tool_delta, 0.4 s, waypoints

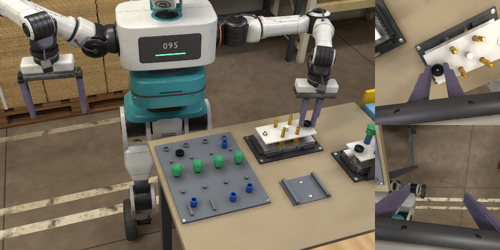R -354 736 949, 0 100 0, -99 0 -17, 128. L 420 918 1129, 0 100 -1, -100 0 0, 28. Base. Camera 991, 1 64 77, 100 -1 0

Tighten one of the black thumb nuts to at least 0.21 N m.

R500500500 L498498500500499604489 B500500500
